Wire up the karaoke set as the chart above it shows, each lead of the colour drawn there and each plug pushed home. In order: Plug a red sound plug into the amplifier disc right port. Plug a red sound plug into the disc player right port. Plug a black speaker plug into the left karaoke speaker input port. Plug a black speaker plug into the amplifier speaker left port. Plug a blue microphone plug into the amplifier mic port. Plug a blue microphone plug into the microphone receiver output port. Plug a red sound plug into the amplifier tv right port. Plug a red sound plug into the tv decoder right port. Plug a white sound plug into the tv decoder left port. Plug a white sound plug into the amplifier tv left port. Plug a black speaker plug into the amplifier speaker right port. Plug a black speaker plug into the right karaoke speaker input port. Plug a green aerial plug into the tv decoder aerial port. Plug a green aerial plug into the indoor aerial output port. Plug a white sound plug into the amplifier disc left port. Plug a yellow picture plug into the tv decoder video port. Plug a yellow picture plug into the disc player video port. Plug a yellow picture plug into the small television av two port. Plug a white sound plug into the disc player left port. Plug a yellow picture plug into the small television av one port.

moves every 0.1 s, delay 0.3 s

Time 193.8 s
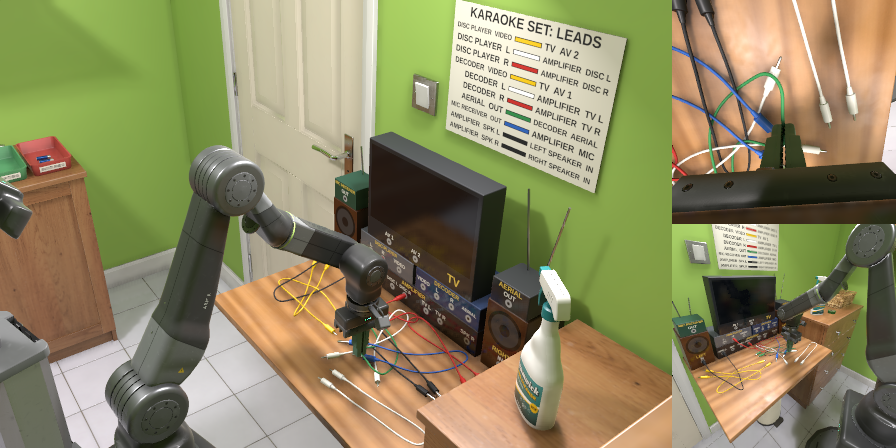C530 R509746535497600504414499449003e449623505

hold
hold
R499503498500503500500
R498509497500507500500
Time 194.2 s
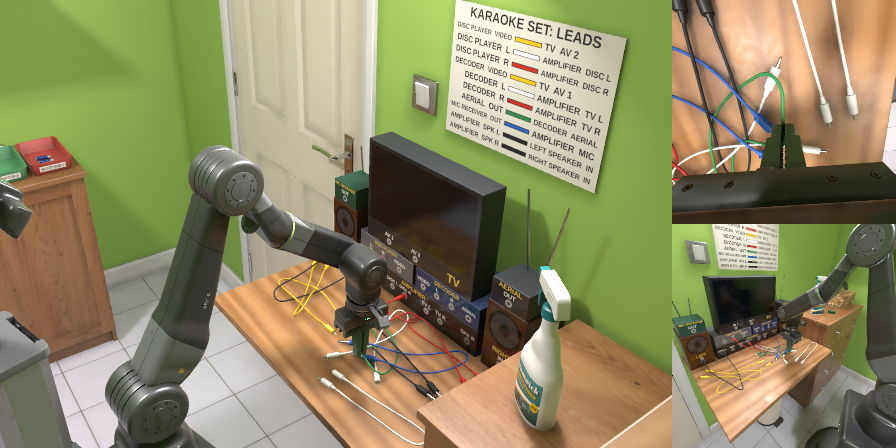C530 R509746535497600504414500449003e449623505

R497513496499511500500
R497514496499513499500
R498510496500513499500
R500505495501512500500
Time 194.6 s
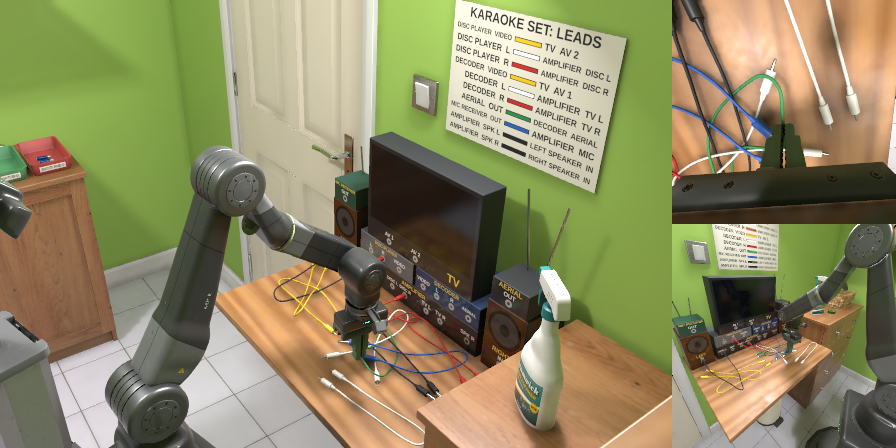C530 R508748535497600504411500455003e450624505

R500502495502511501500
R500501496502511501500
R500501496501511500500
R500501495501511500500
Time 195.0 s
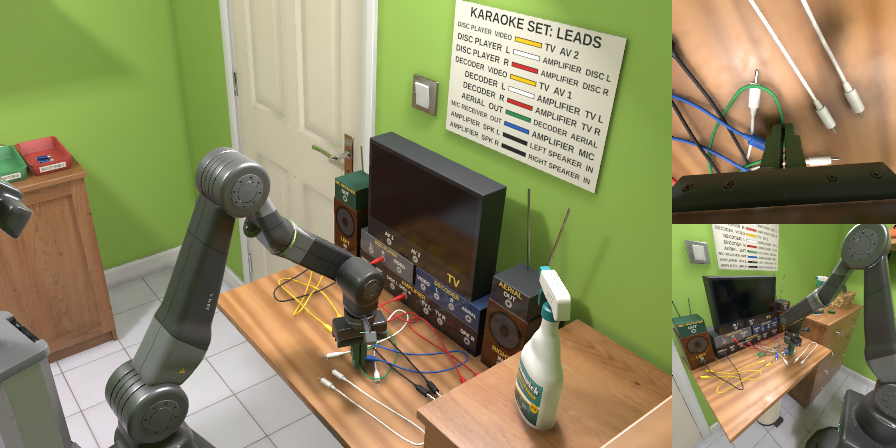C530 R508753533498600505404500473003e452625506

R500501496502511500500
R500500496502510500500
R500500497501507500500
hold
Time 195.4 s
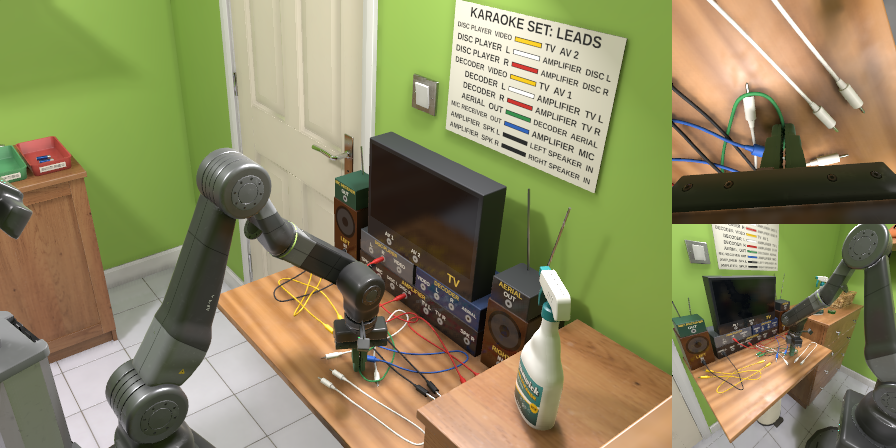C530 R508753531499600507400500490003e452625505

hold
hold
hold
hold
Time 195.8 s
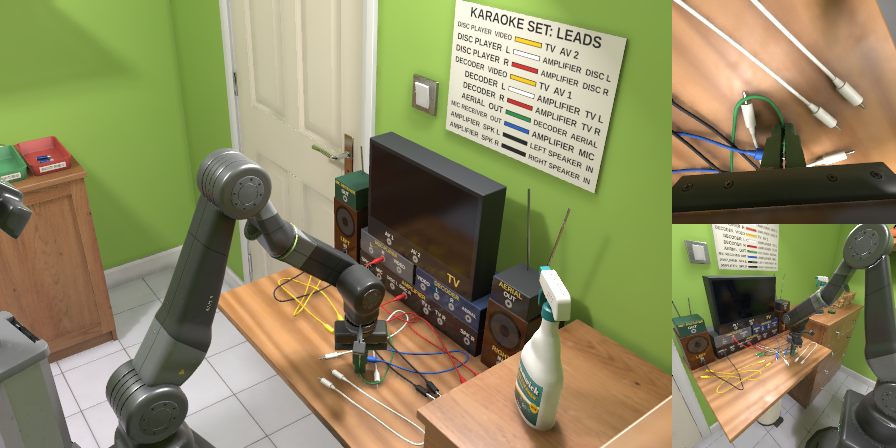C530 R509754530499600509400499499003e452624504

hold
hold
hold
hold
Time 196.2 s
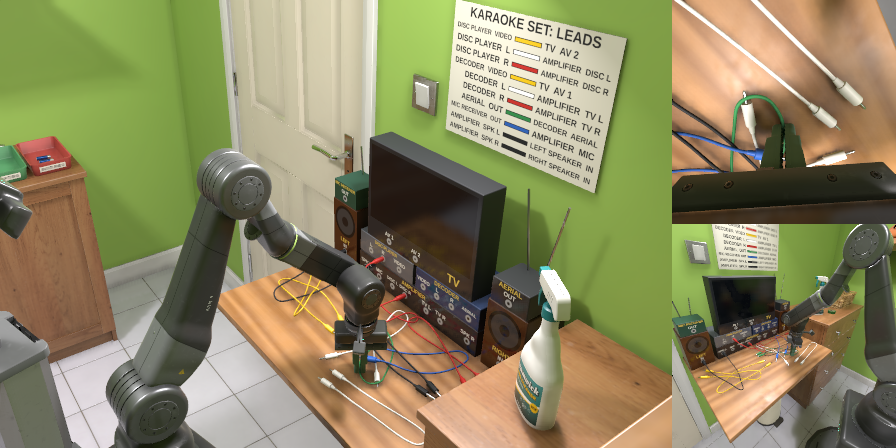C530 R509754530499600509400500499003e452624504

hold
hold
hold
hold
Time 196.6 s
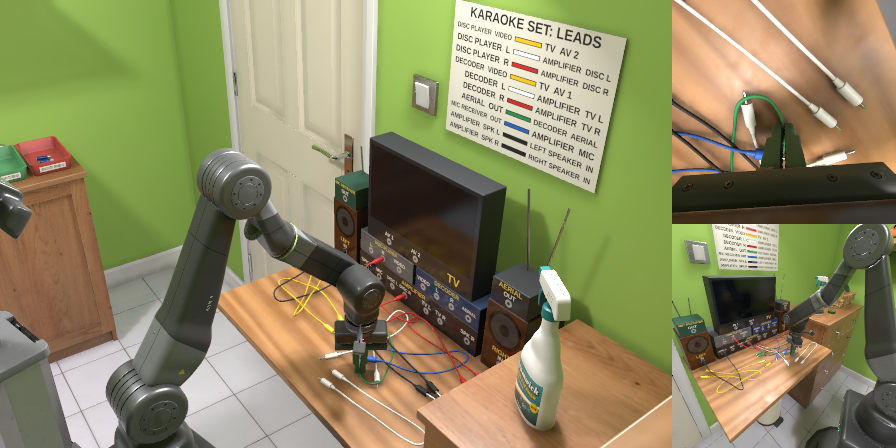C530 R509754530499600509400500499003e452624504

hold
hold
hold
hold
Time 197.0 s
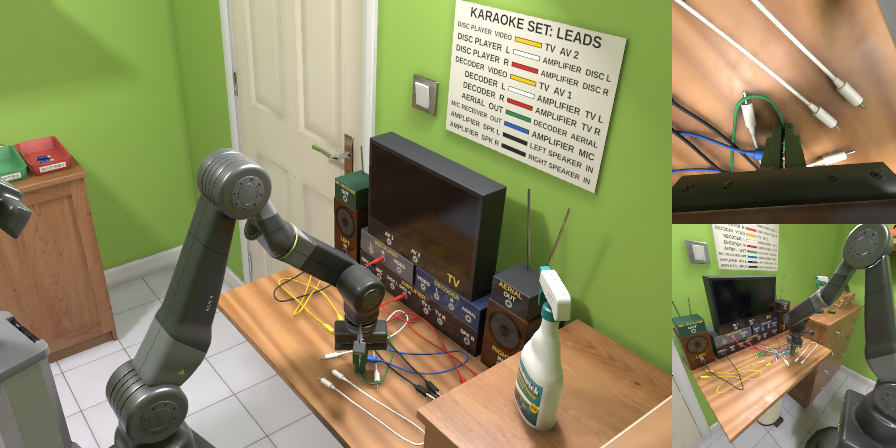C530 R509754530499600509400500499003e452624504

hold
R499499500500500500510
hold
hold
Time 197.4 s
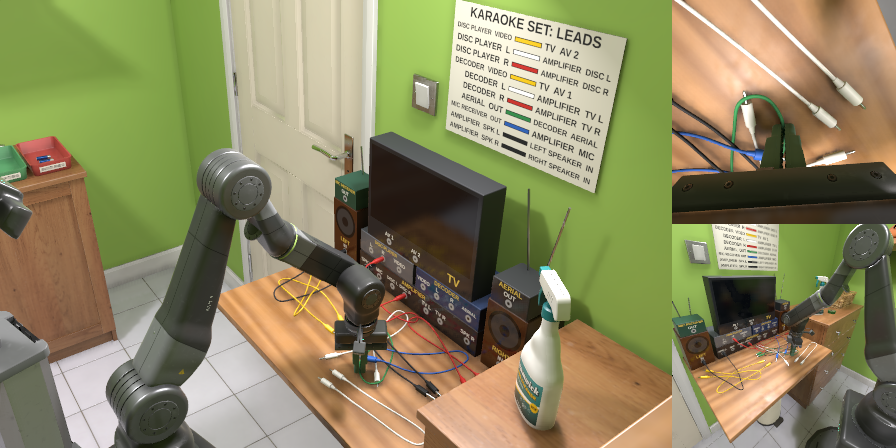C530 R509754530499600509400500499003e452624504

hold
hold
hold
hold
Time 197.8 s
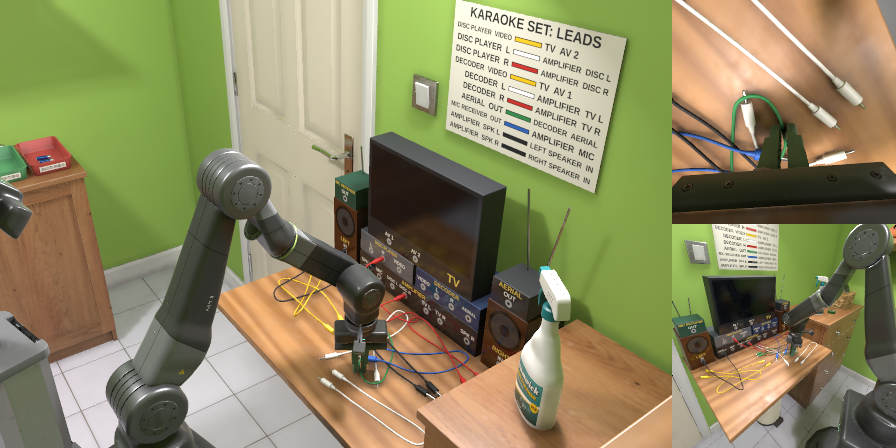C530 R509753530499600509400499499013e452624504

hold
hold
R499492499
R500485500500499500500
